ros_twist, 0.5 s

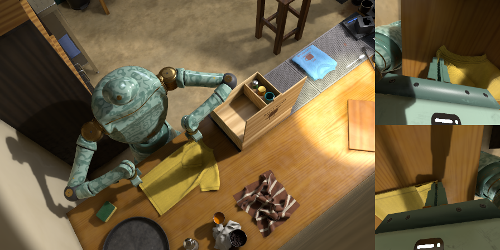R 361 -212 24, 0 1 -100, -100 -1 0, 4. L 360 185 22, 1 0 -100, 100 0 1, 3. Base. Camera 1051 -73 1650, -43 15 -89, 58 80 -15

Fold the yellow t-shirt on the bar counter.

right_twist: {linear: {x: -0.022, y: -0.001, z: 0.010}, angular: {x: 0.00, y: 0.01, z: 0.00}}
right_gripper: {position: 0.030}
left_twist: {linear: {x: -0.023, y: 0.000, z: 0.014}, angular: {x: 0.00, y: 0.00, z: 0.00}}
left_gripper: {position: 0.030}
cmd_vel: {linear: {x: 0.000, y: 0.000}, angular: {z: 0.000}}
